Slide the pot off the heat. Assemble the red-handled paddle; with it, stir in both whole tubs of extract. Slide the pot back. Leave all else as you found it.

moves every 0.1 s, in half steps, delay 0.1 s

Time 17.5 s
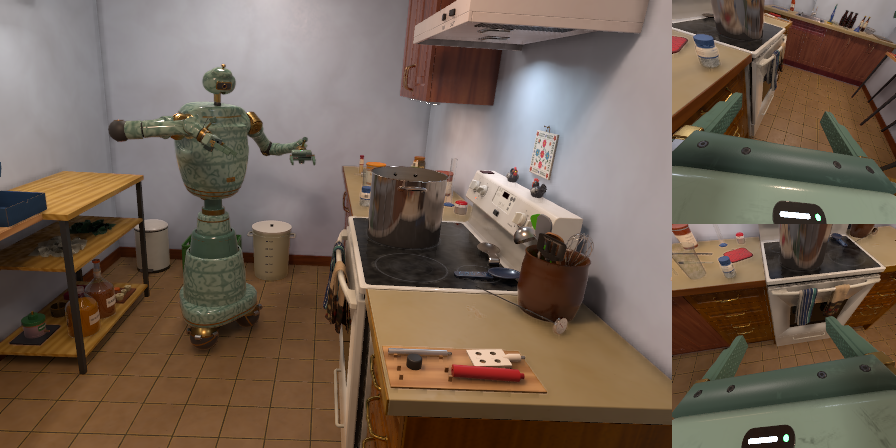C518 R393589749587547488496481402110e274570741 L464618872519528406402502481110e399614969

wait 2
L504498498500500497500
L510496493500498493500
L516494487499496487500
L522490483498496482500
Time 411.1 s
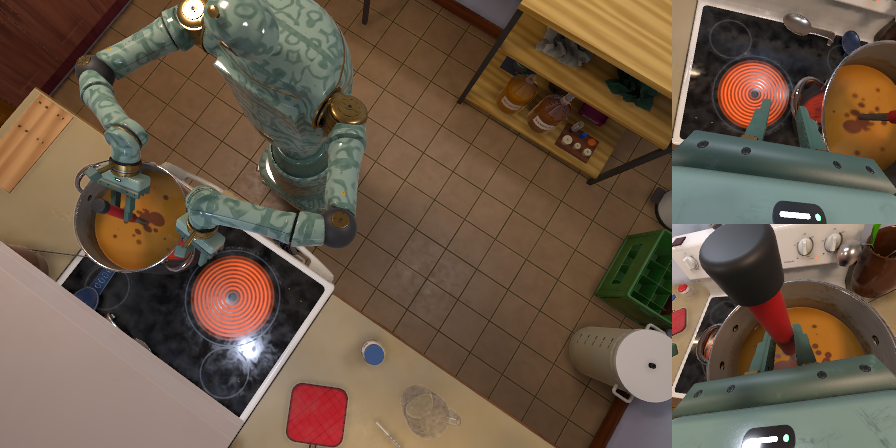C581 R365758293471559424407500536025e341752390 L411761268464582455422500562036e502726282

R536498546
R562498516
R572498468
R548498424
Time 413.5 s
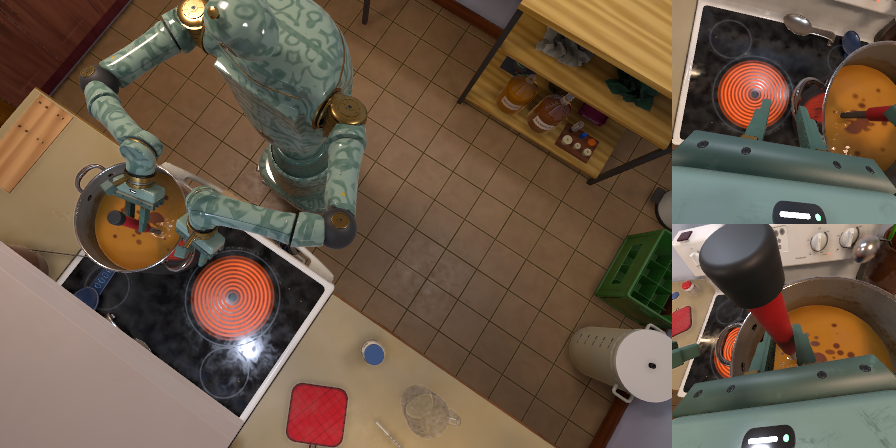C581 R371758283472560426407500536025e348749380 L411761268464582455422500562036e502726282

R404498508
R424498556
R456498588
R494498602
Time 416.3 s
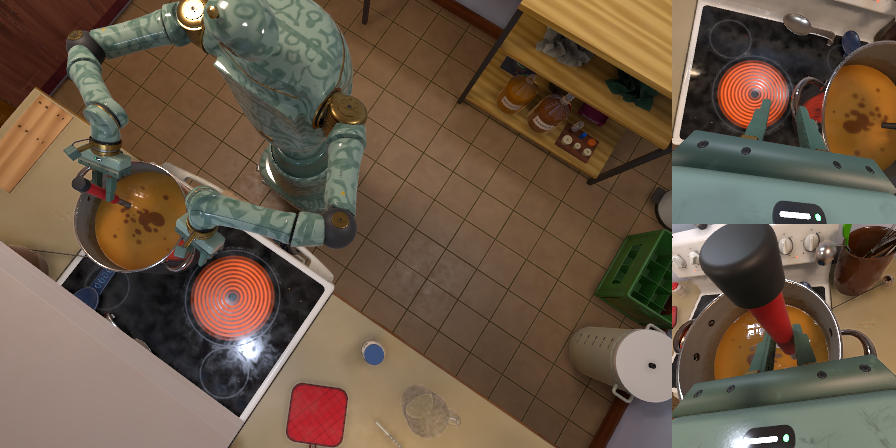C581 R352758306471559425407500536025e334751407 L411761268464582455422500562036e502726282

hold
hold
R504498500
hold
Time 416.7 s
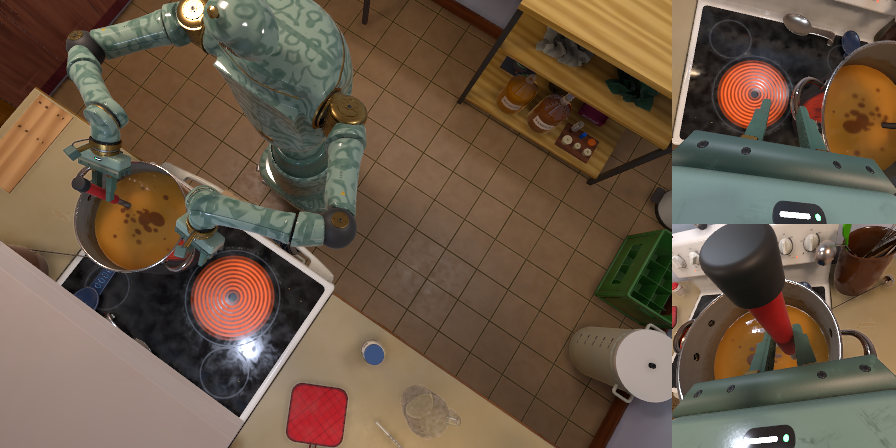C581 R352758306471559425407500536025e334751406 L411761268464582455422500562036e502726282

R502496502
hold
R500498502
hold
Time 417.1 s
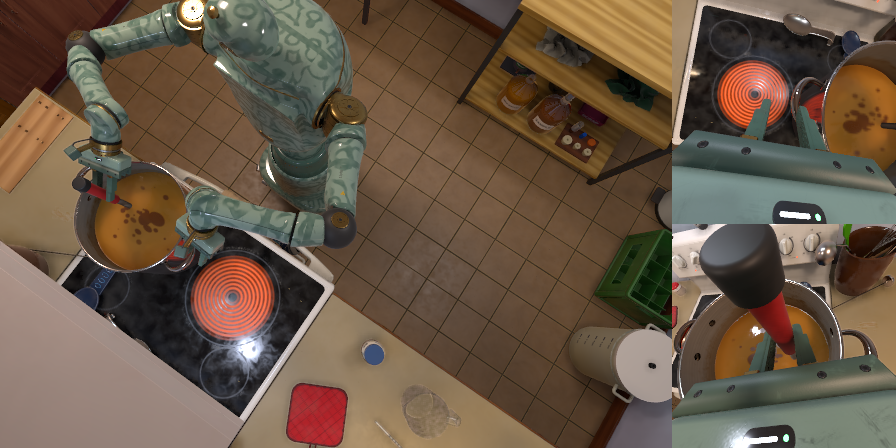C581 R352758306471559425407500536025e334751406 L411761268464582455422500562036e502726282

R520498516
R556498542
R586498544
R602496520
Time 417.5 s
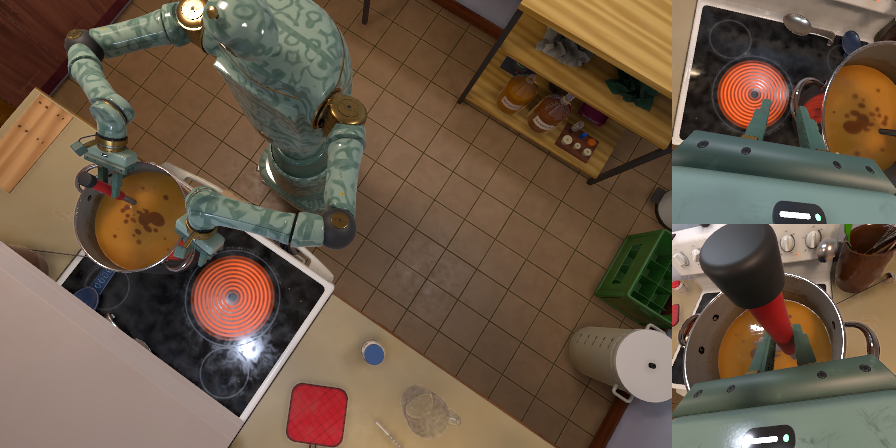C581 R363758313471559425407500536025e334748407 L411761268464582455422500562036e502726282

R600498482
R584498446
R558498418
R528498400e546510418
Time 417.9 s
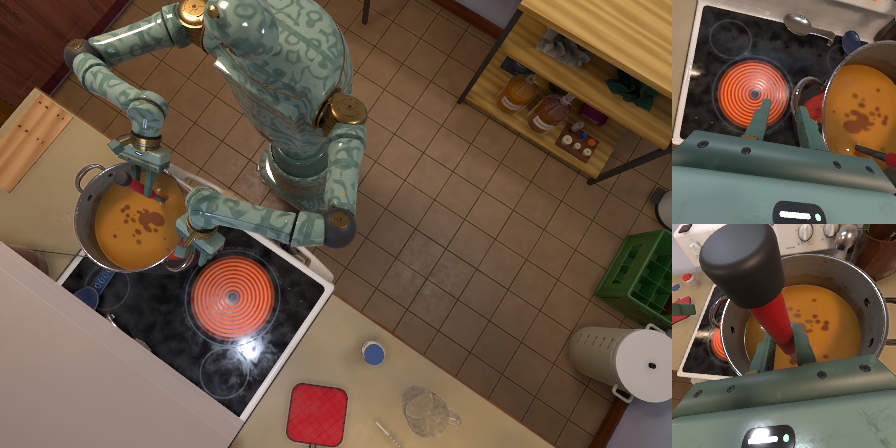C581 R380758305471560425407500536025e342743388 L411761268464582455422500562036e502726282

R498498398e540522436
R470498400
R444498412
R422496430
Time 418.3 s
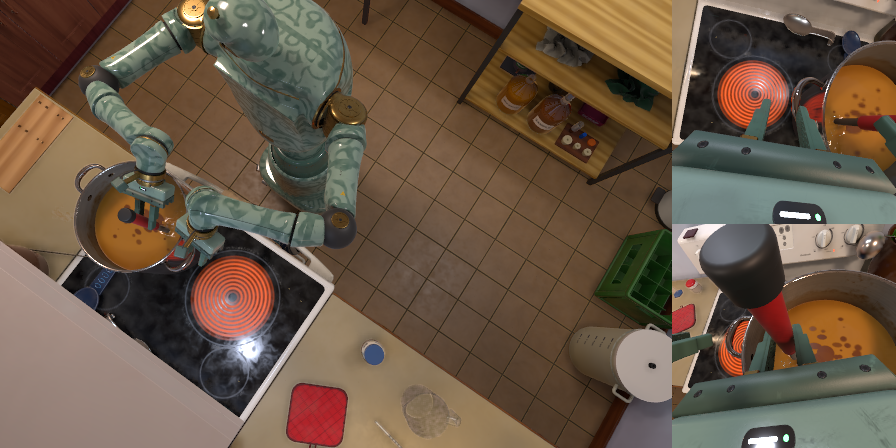C581 R378758283471560425407500536025e350747377 L411761268464582455422500562036e502726282

R406496462
R398496498
R406498538
R430498574
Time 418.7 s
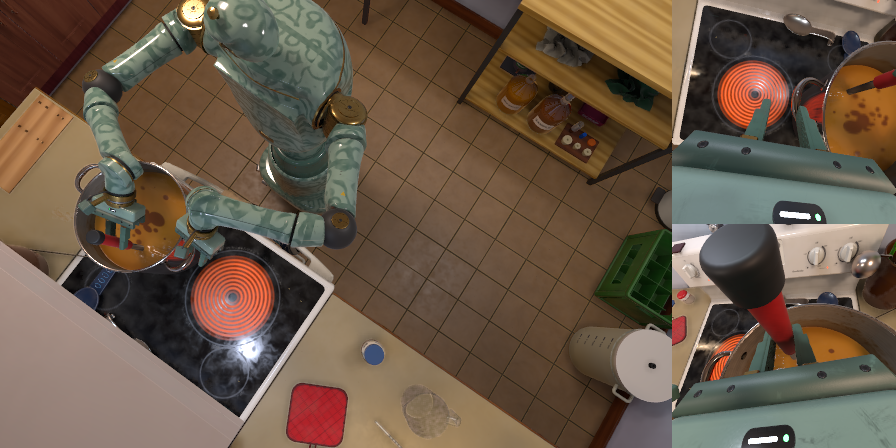C581 R356758278472559425406500535025e345750383 L411761268464582455422500562036e502726282

R462498596
R494496604
R530496600
R560498590
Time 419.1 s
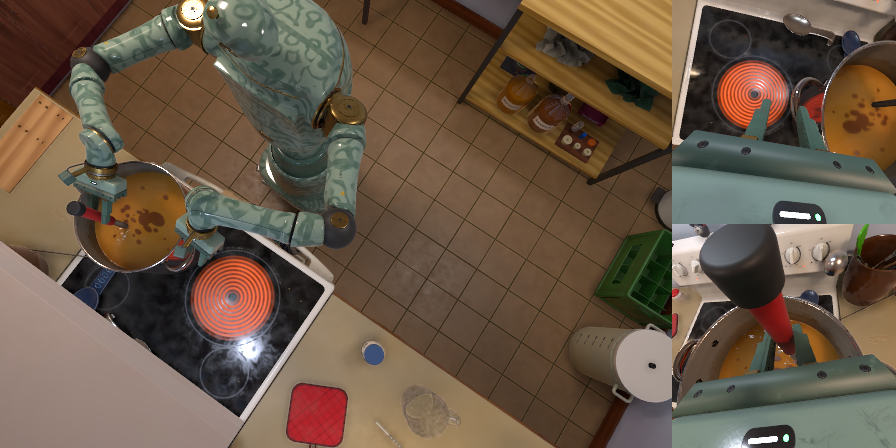C581 R352758297471559424407500536025e336751401 L411761268464582455422500562036e502726282

R582500560
R598498524
R590498478
R570498436
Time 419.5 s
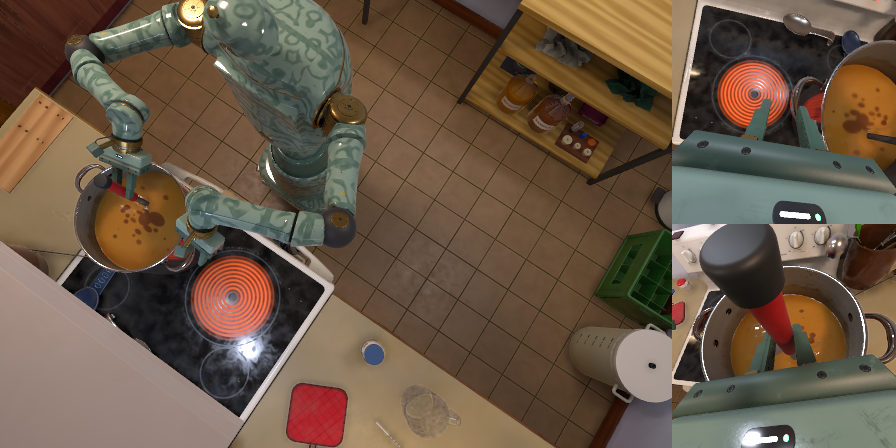C581 R370757307471559425407500536025e338746395 L411761268464582455422500562036e502726282

R538498412
R500498404
R464498410
R434498424
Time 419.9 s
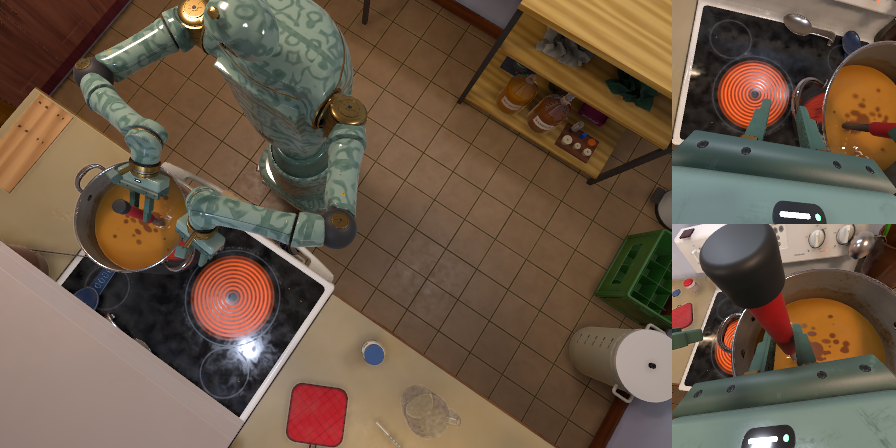C581 R375758288471560425407500536025e347747381 L411761268464582455422500562036e502726282

R414498460
R404496504
R418496550
R450496588
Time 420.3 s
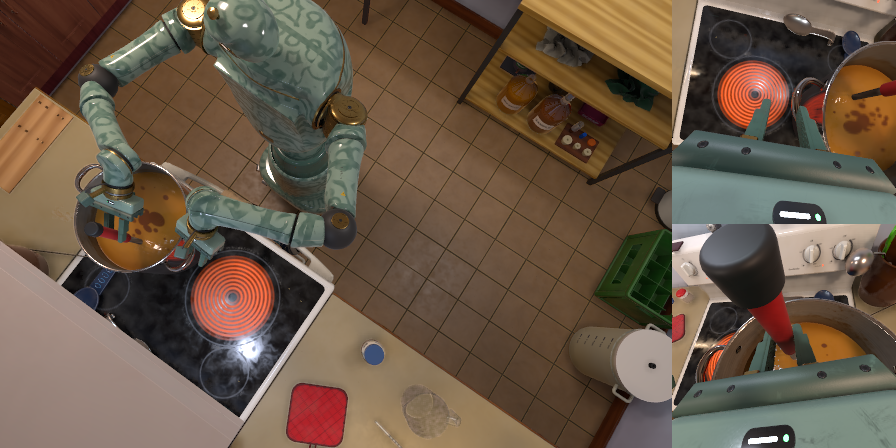C581 R357758282472560425407500535025e342750388 L411761268464582455422500562036e502726282

R488498604
R524498602
R558498586
R582498560
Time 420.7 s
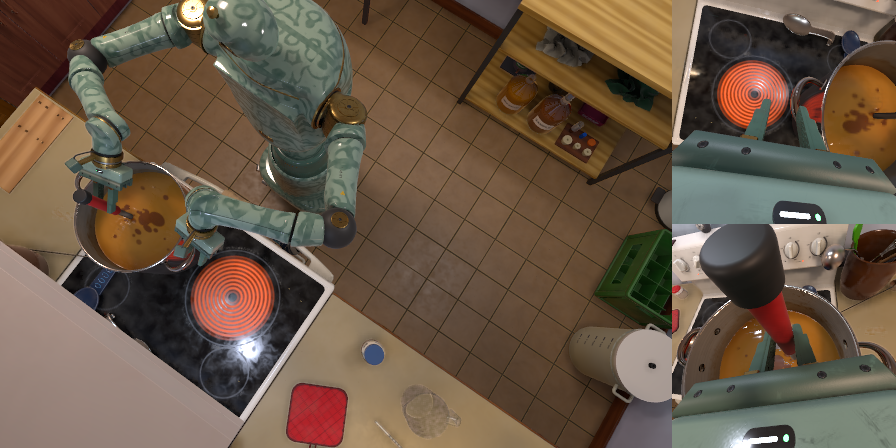C581 R356757304471559424407500536025e335749403 L411761268464582455422500562036e502726282

R594500522
R596500480
R578498440
R548498410
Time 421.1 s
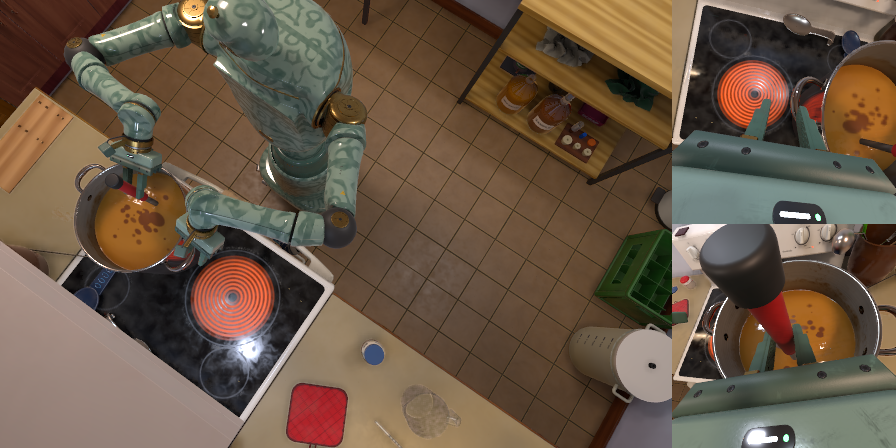C581 R377758303471560425407500536025e341744390 L411761268464582455422500562036e502726282

R512498398
R480498400
R452496412
R430498428
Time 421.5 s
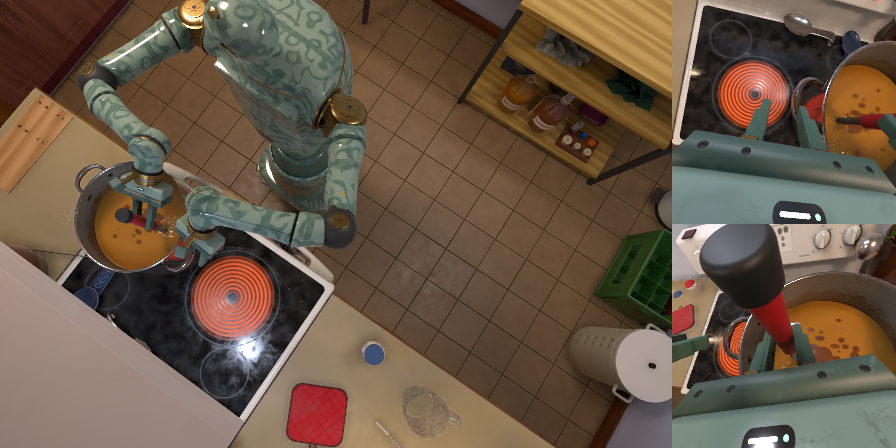C581 R377758283471560425407500536025e349746378 L411761268464582455422500562036e502726282

R410498454
R396496488
R402496528
R420496566
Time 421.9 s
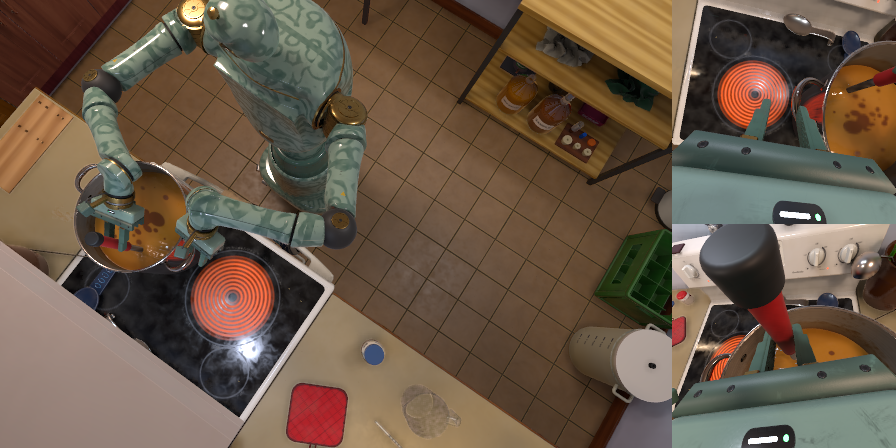C581 R357758275472560425407500536025e346749382 L411761268464582455422500562036e502726282

R450498566
R480498534
hold
hold
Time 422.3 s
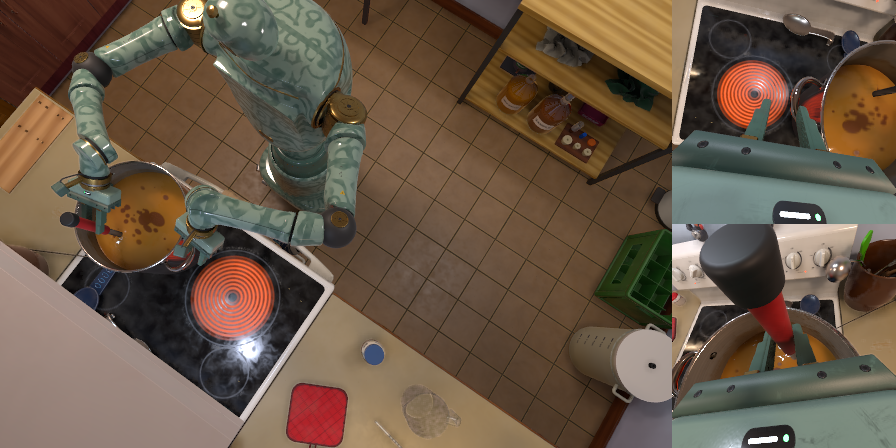C581 R348758285472559425406500535025e341750390 L411761269464582455422500562036e502726282

R500498500
hold
hold
R502498508
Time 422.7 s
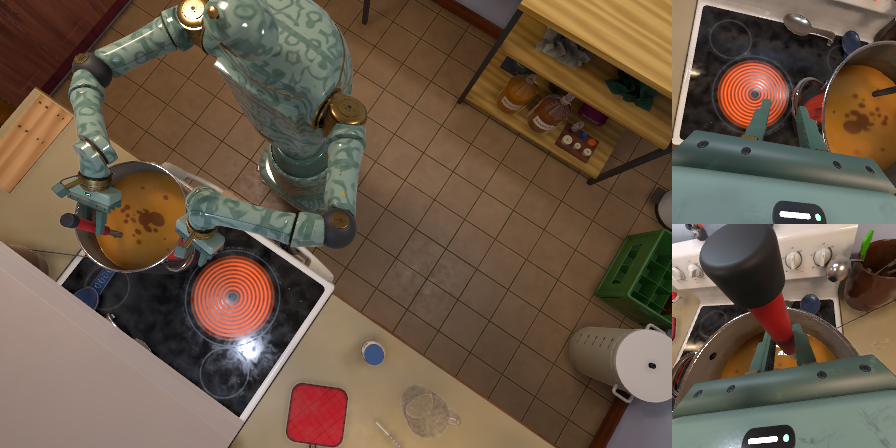C581 R348758285471559425407500536025e341750390 L411761268464582455422500562036e502726282

R504498550
R506498594
R522496606
R546498598
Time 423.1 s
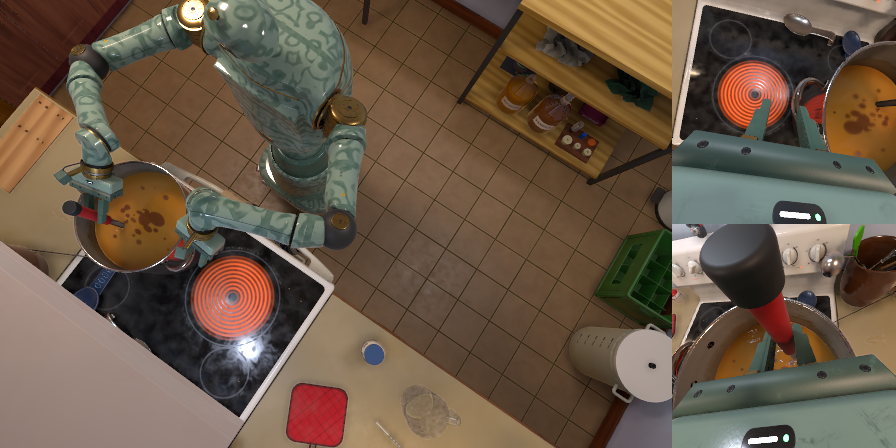C581 R349758298471559425407500536025e335750403 L411761268464582455422500562036e502726282

R572498576
R590498556
R600498522
R602498488
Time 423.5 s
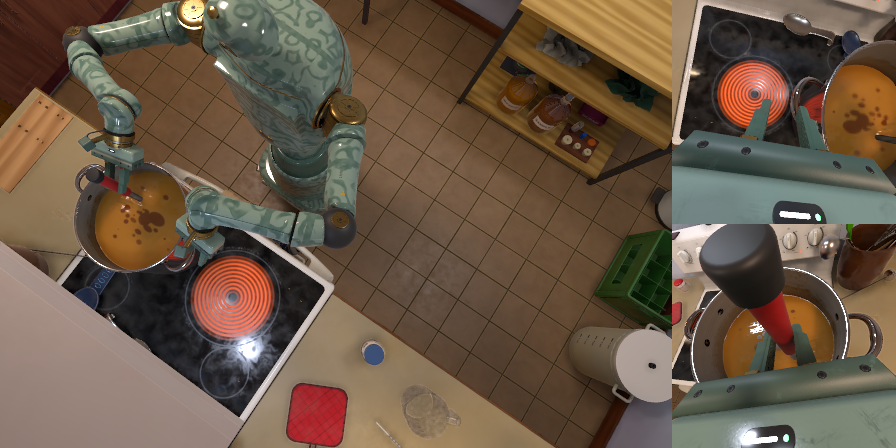C581 R368758313471559425407500536025e335746404 L411761268464582455422500562036e502726282

R586498450
R562498420
R532498404
R502496400
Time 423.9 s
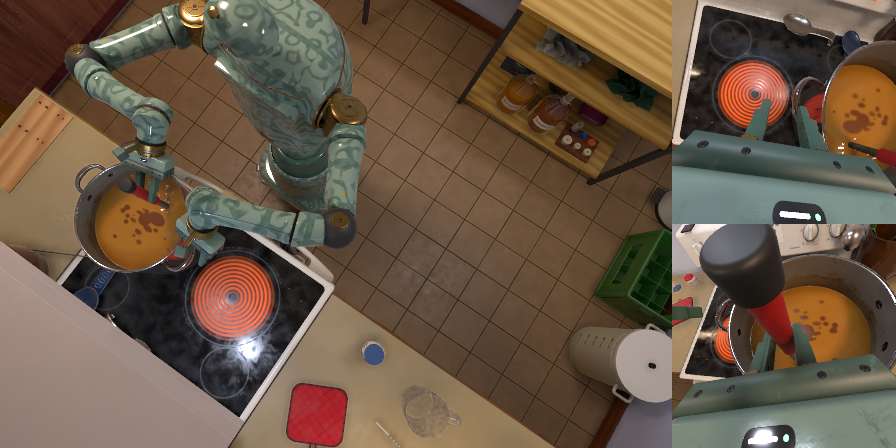C581 R381758300471560425407500536025e344742385 L411761268464582455422500562036e502726282

R474498402
R450498412
R424496428
R408496452
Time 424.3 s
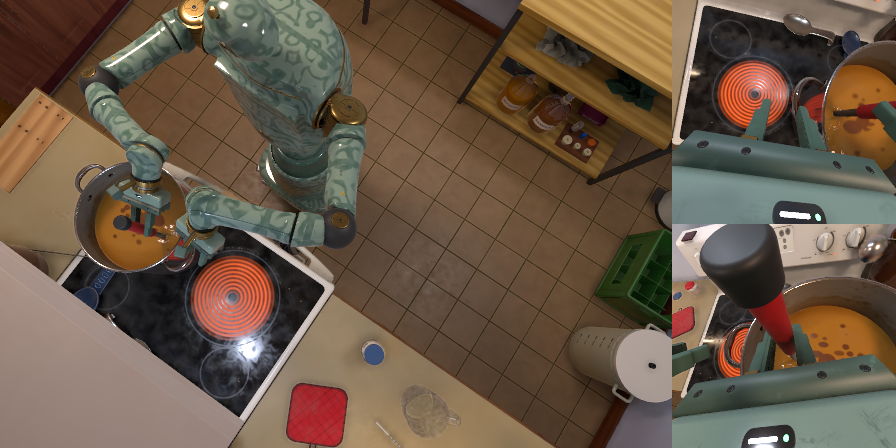C581 R374758279472560425407500536025e350746377 L411761268464582455422500562036e502726282

R400498494
R402496532
R426496570
R458498594
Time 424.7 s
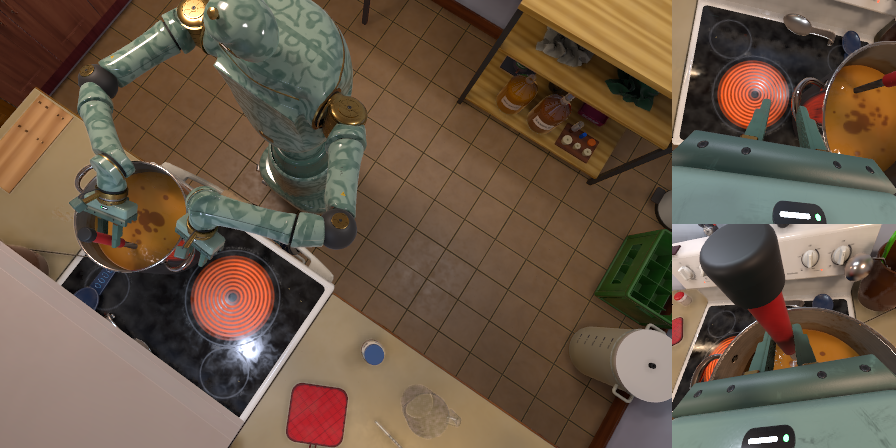C581 R354758280472559425406500535025e342749387 L411761268464582455422500562036e502726282

R492498604
R524498600
R554498588
R578498566
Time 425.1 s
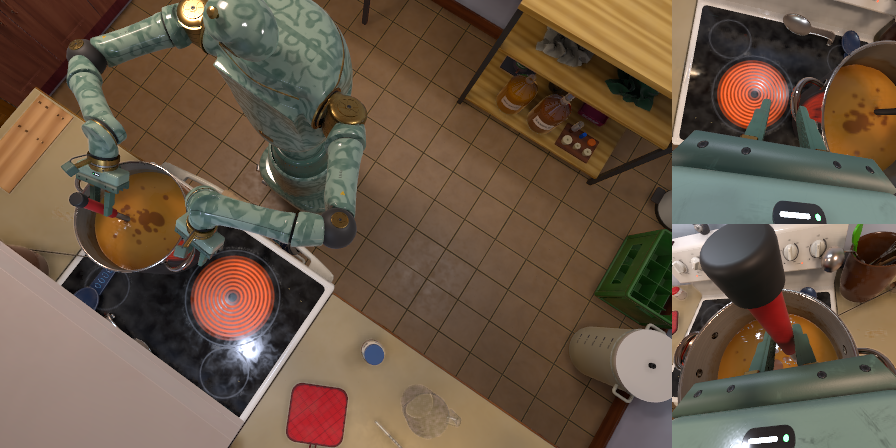C581 R356758304472559424406500535025e335748403 L411761268464582455422500562036e502726282

R594498528
R598498486
R574498442
R544498410
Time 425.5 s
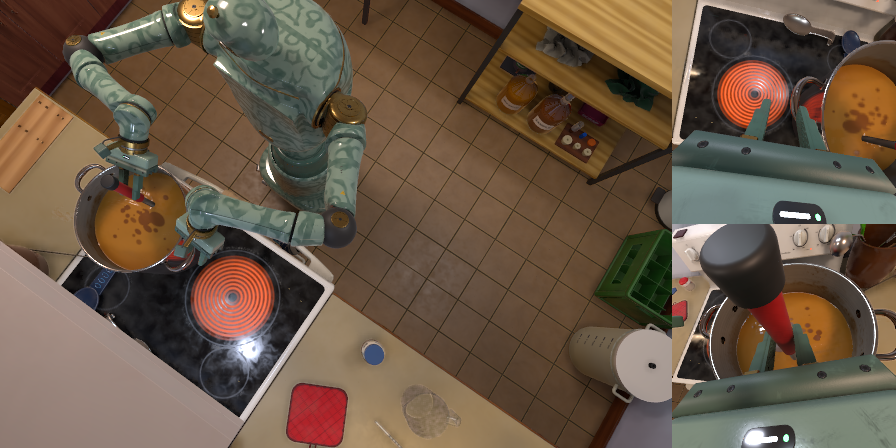C581 R375758302471560425407500536025e340744392 L411761268464582455422500562036e502726282

R504498402
R470498406
R436498426
R412498454
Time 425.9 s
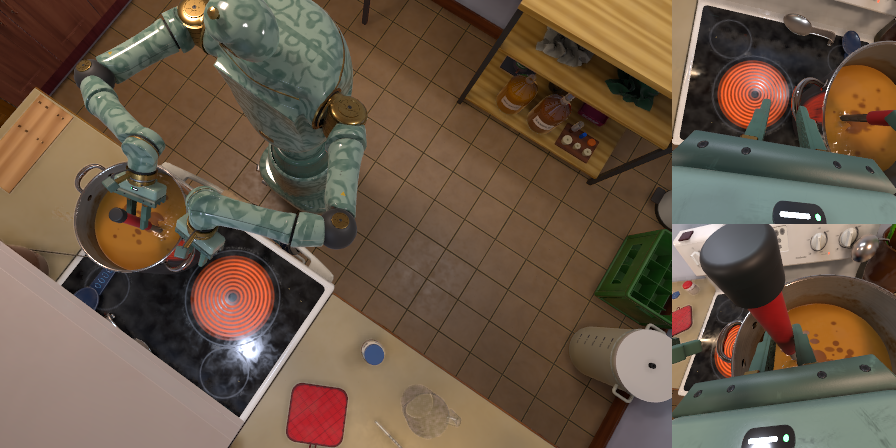C581 R372758283472560425407500536025e347746381 L411761268464582455422500562036e502726282

R406498502
R414496548
R446496582
R482496600
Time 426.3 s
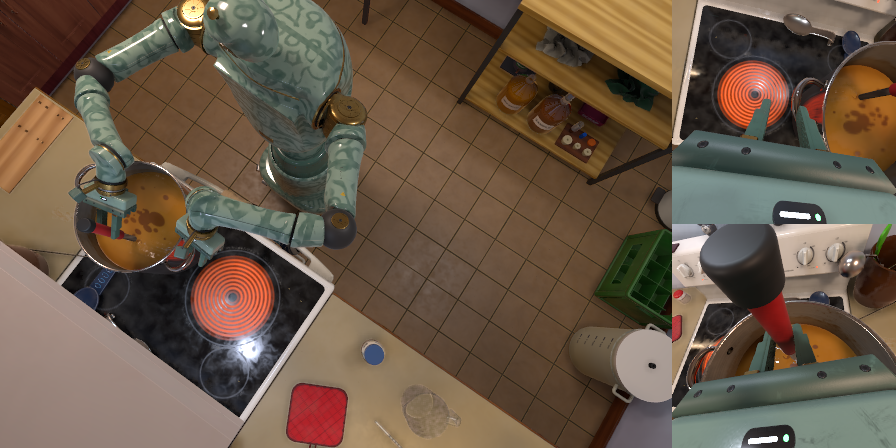C581 R354758286472559425407500536025e339748393 L411761268464582455422500562036e502726282

R522498598
R552498588
R578498564
R594500530
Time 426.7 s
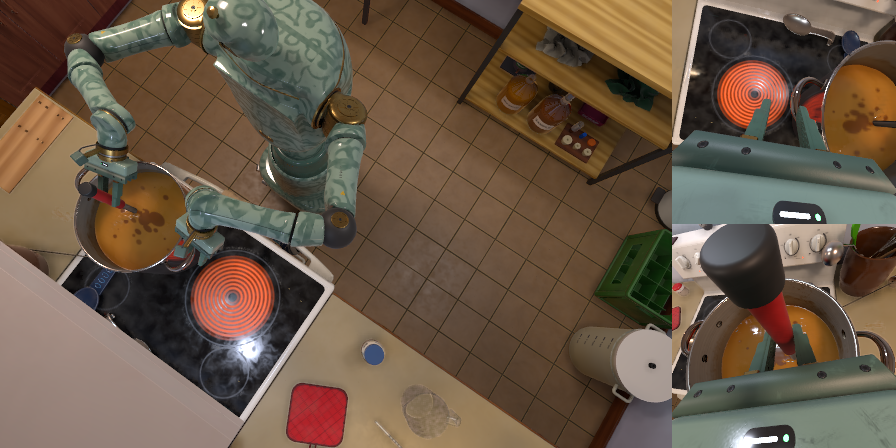C581 R360757307471559424407500536025e335746404 L411761268464582455422500562036e502726282

R596498482
R582498442
R550498416
R518498404
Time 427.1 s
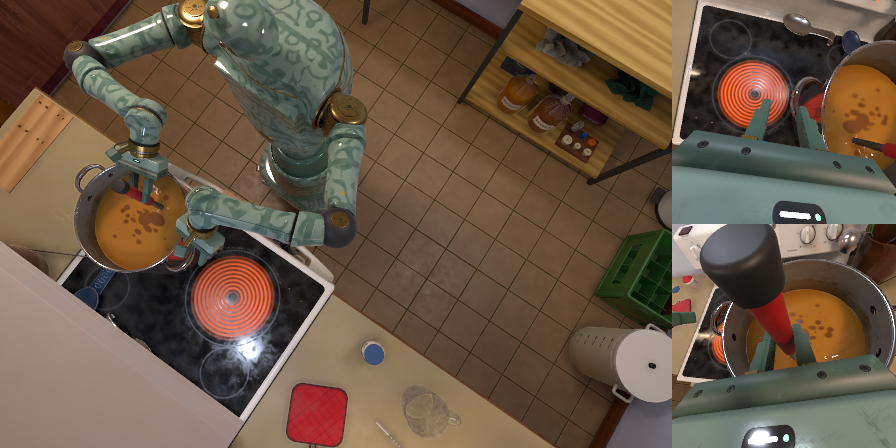C581 R379758301471560425407500536025e343742387 L411761268464582455422500562036e502726282

R484498400
R456498404
R430498422
R418496446
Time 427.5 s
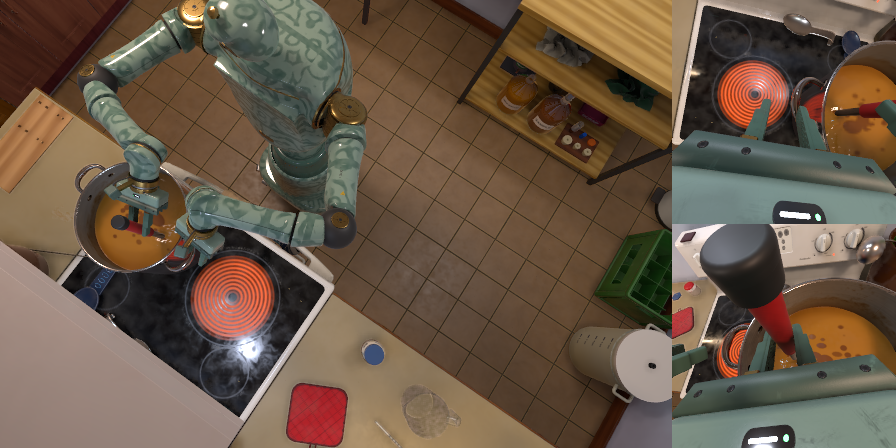C581 R374758279472560425407500536025e350745377 L411761268464582455422500562036e502726282

R444496474
R480496494
hold
R500498502
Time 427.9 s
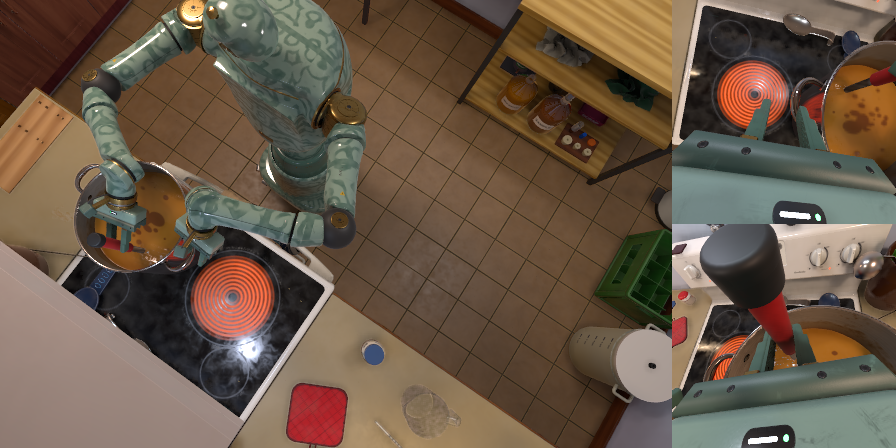C581 R364758273472559425407500535025e350746377 L411761268464582455422500562036e502726282

hold
hold
R498498502
hold
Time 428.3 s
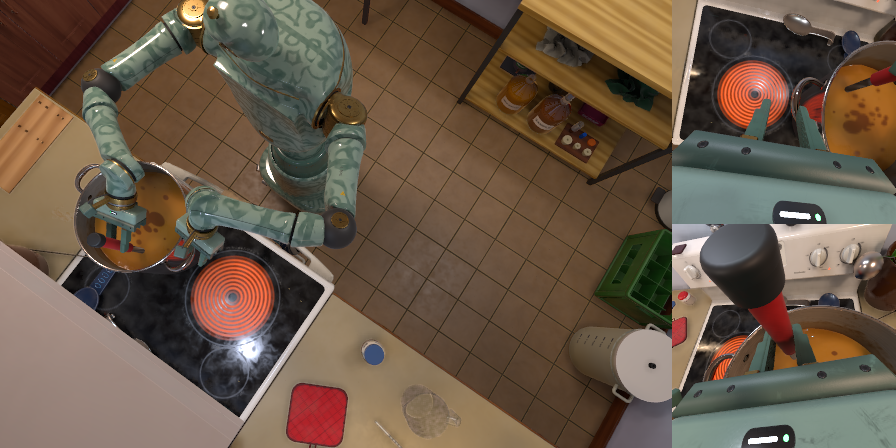C581 R364758273471559425407500536025e350746377 L411761268464582455422500562036e502726282

R500498500
hold
hold
hold
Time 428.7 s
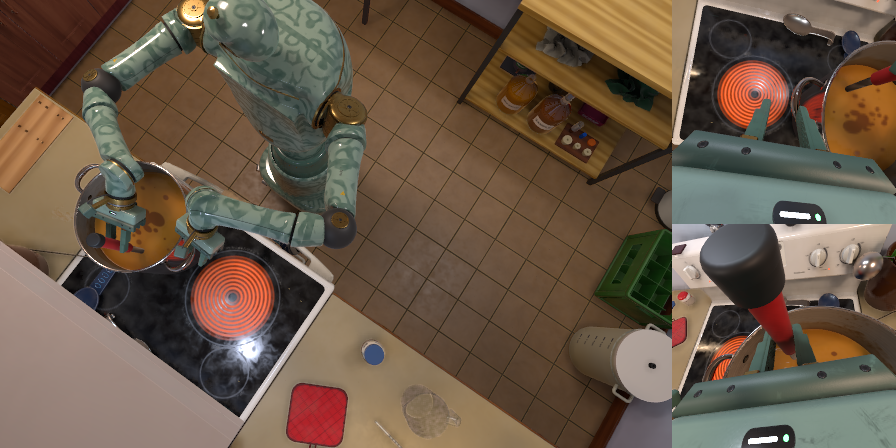C581 R364758273471559425407500536025e350746377 L411761268464582455422500562036e502726282

R456498514
R416498532
R418498564
R444498590
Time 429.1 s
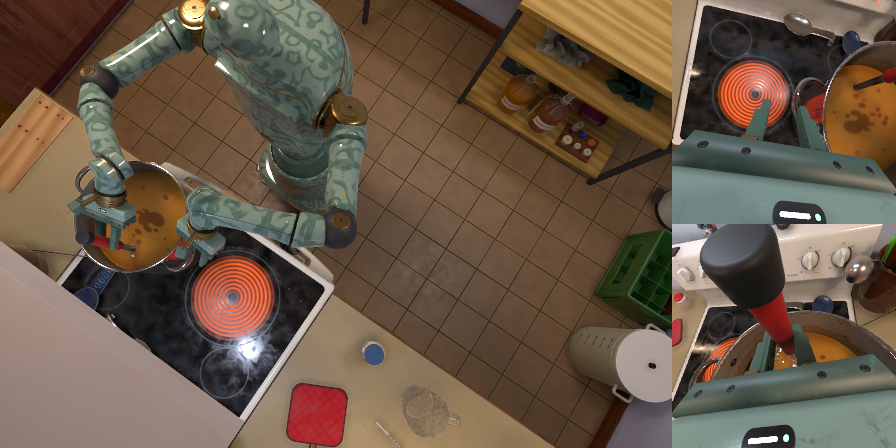C581 R351758280472559424406500535025e343748387 L411761268464582455422500562036e502726282

R478498602
R508498606
R536498600
R556498588
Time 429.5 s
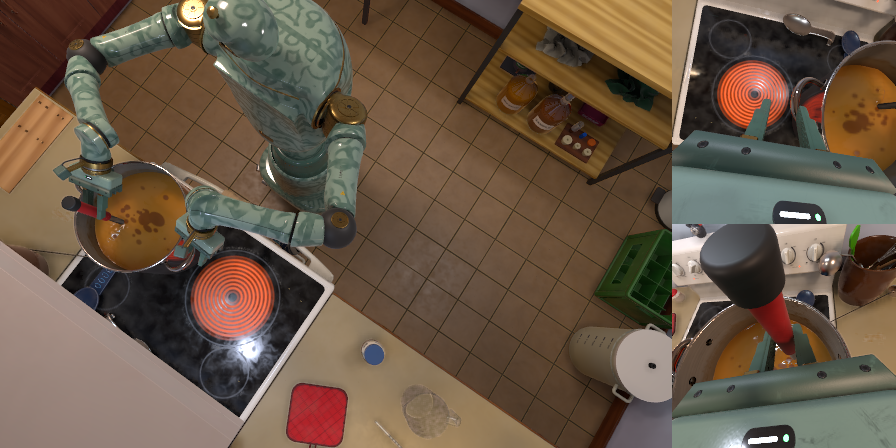C581 R350758303471559424407500535025e334749405 L411761268464582455422500562036e502726282

R578498568
R598500548
R604500508
R600498472
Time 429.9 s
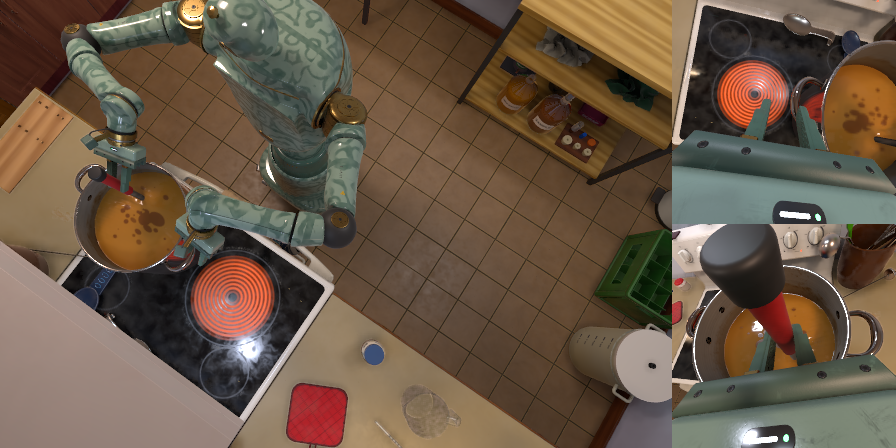C581 R367758314471559425407500536025e335744403 L411761268464582455422500562036e502726282

R578498438
R550498414
R518498400
R492498394
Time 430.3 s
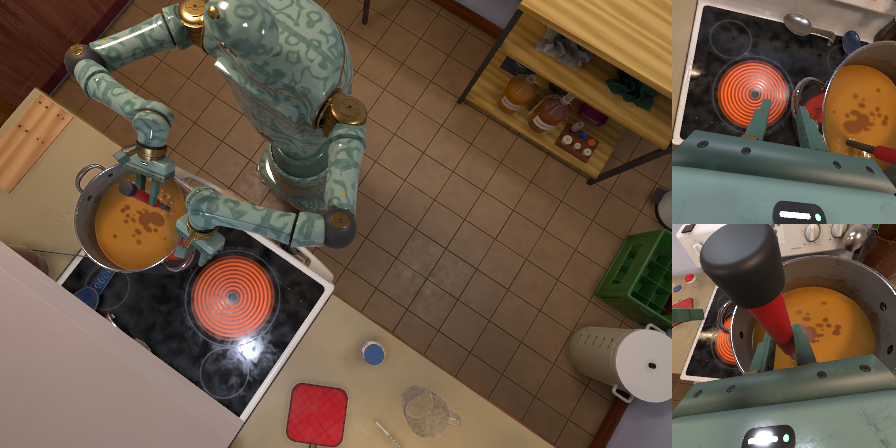C581 R381758295471560425407500536025e345742384 L411761268464582455422500562036e502726282

R464498402
R442498418
R420498442
R406496468
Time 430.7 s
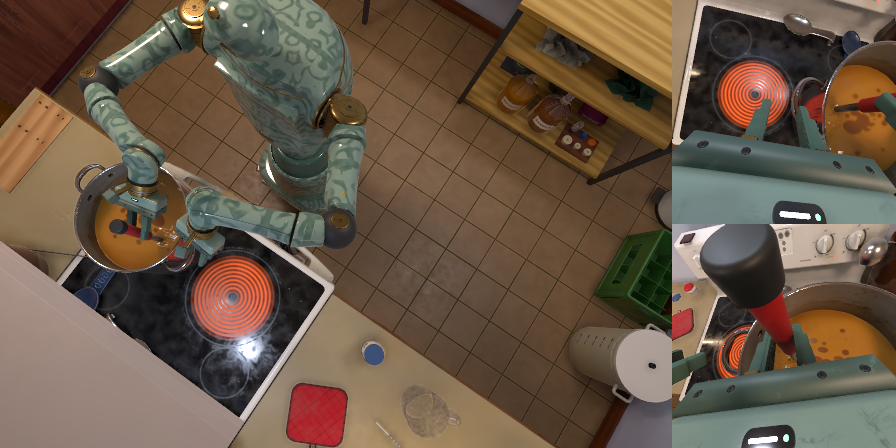C581 R372758278472560425407500536025e350745378 L411761268464582455422500562036e502726282

R400496508
R408498548
R436498582
R470498598
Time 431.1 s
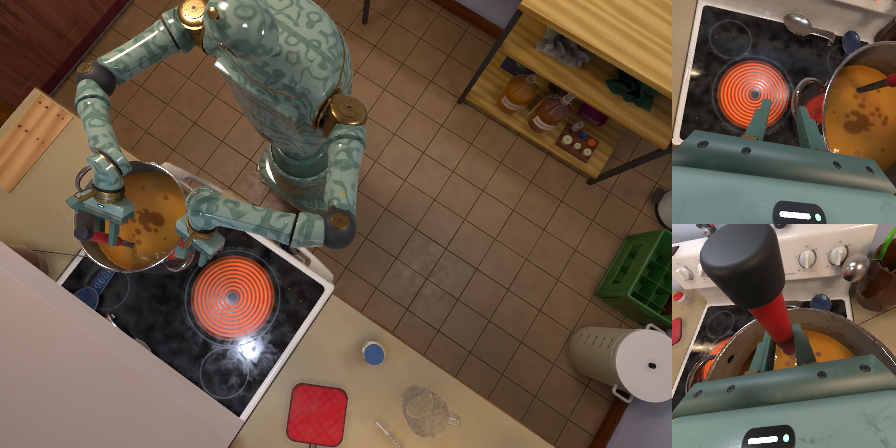C581 R352758282472559425407500536025e341748390 L411761268464582455422500562036e502726282

R506498602
R536498598
R566498580
R586498556
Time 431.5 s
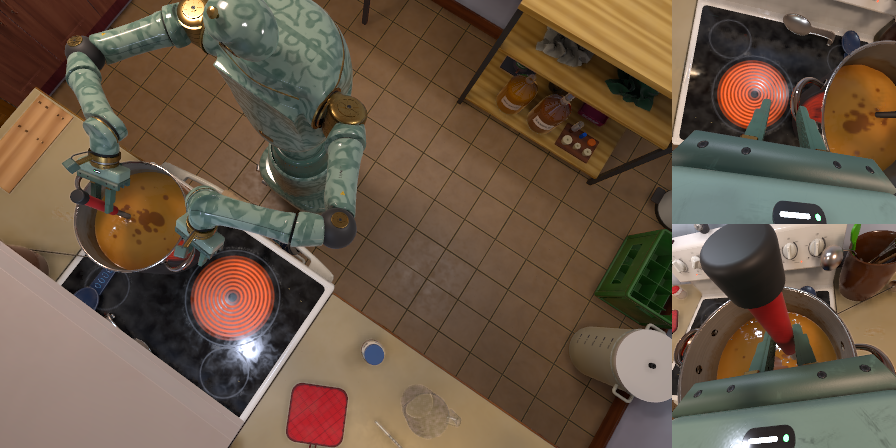C581 R355758303471559424407500536025e335747404 L411761268464582455422500562036e502726282

R596498512
R592498466
R566498428
R532500406
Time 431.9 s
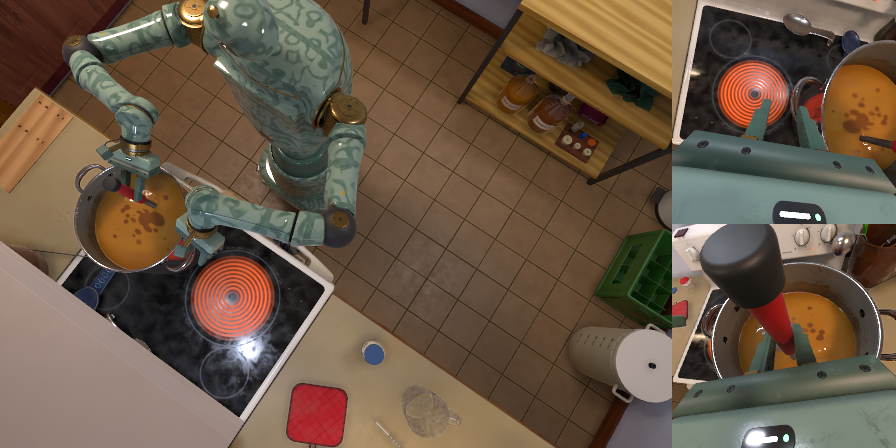C581 R375758300471560425407500536025e341743390 L411761268464582455422500562036e502726282

R490498404
R456498412
R426498436
R410496468
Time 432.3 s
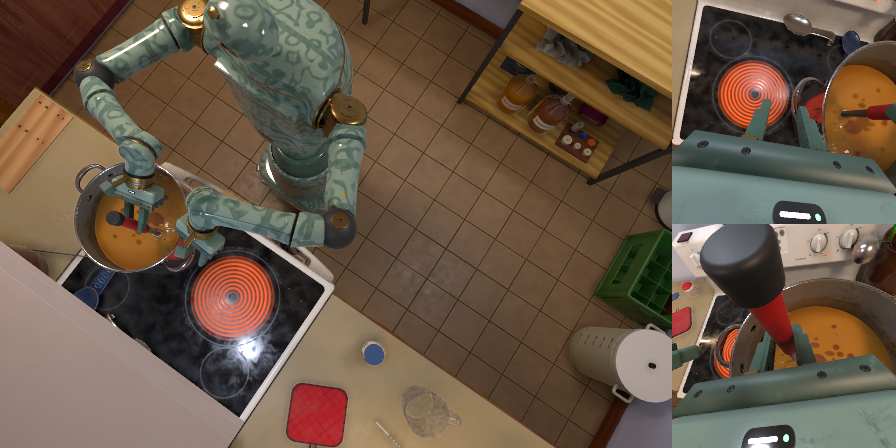C581 R370758282472560425407500536025e347745381 L411761268464582455422500562036e502726282

R408498516
R424498560
R458498592
R496498604
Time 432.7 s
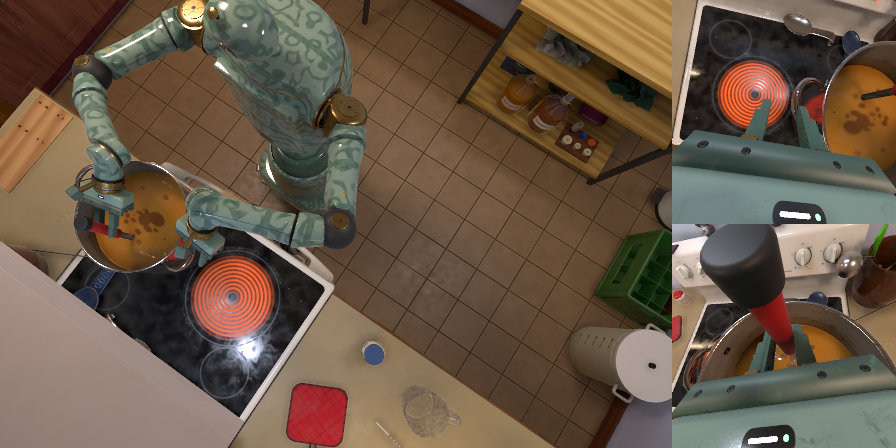C581 R353758288472559425407500535025e339748395 L411761268464582455422500562036e502726282

R534498598
R554498582
R538498546
R514498516
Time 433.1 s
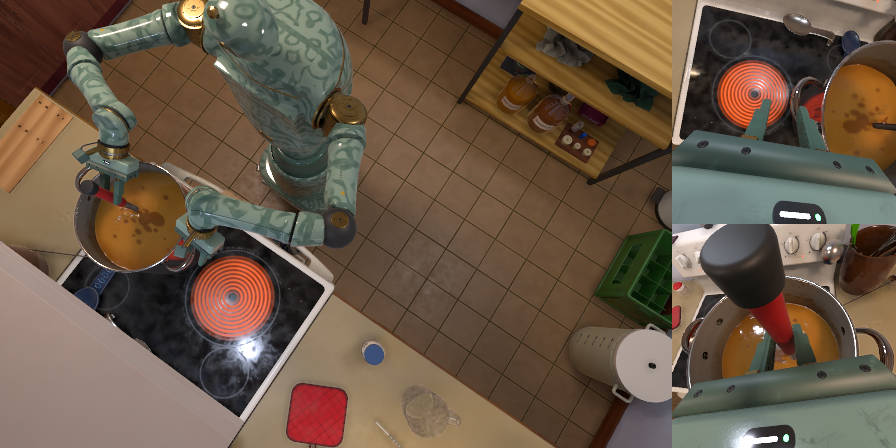C581 R359758307471559424406500535025e335746405 L411761268464582455422500562036e502726282

hold
hold
hold
hold
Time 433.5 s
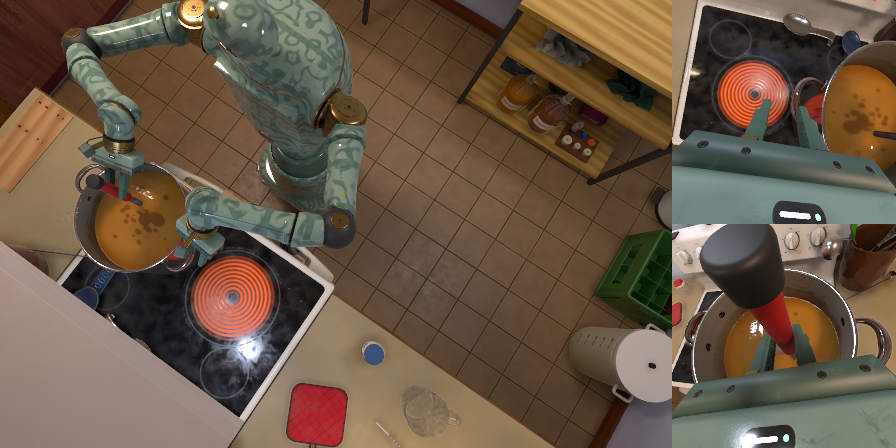C581 R360758308471559425407500536025e335746405 L411761268464582455422500562036e502726282

R504498500
R504498500
hold
R502496502
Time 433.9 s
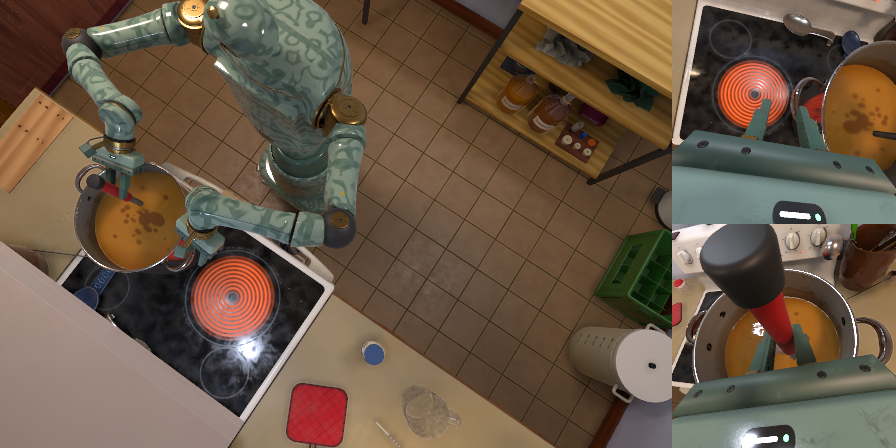C581 R360758308471559425407500536025e335746405 L411761268464582455422500562036e502726282

hold
hold
hold
R534498510
